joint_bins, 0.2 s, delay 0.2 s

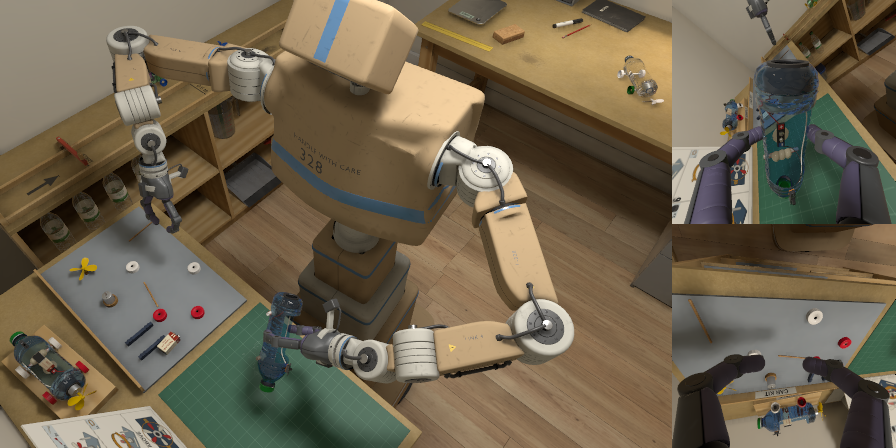R joints 97 77 -95 137 -72 -10 64, 333 -346 110, 32 16 -93, 7 98 20, 39, tips 0 -28 130, 0 27 131. L joints 74 48 -83 103 -34 21 109, 407 73 162, 5 -89 -46, -74 27 -61, 44, tips 0 32 145, 0 -29 146. Torso joints 538. Base. Camera 710 410 1087, -50 -34 -79, -56 83 0

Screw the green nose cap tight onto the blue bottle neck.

116 145 122 120 143 116 93 78 128 128 128 128 128 128 128 128 128 128 128 128 128 61 128 128 128 128 128 128 128 128 128 128
